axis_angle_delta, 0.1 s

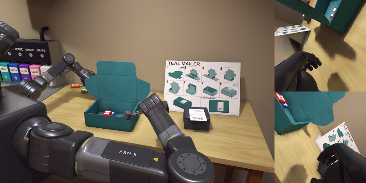R 497 -293 122, 40 -14 -91, 79 55 27, 46, tips 15 16 125, 21 76 126, 4 77 126, -12 77 122, -27 80 110. L 682 282 93, 40 5 -91, -13 99 0, 73, tips 15 -3 124, 21 -90 125, 4 -90 126, -13 -91 122, -28 -92 108. Base. Camera -216 -634 608, 77 49 -40, 53 -85 -2

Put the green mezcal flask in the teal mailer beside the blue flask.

right position: 0.2 0.2 -0.1; rotation: -0.68 0.70 -0.21 0.3; gripper: 4.6; thumb: 0.0 0.0 0.0; index: 0.0 0.0 0.0; ring: 0.0 0.0 0.0; little: 0.0 0.0 0.0
left position: 0.2 0.2 -0.2; rotation: -0.76 0.62 -0.18 0.2; gripper: 7.3; thumb: 0.0 0.0 0.0; ring: 0.0 0.0 0.0; little: 0.0 0.0 0.0
base: 3.1 4.3 0.5
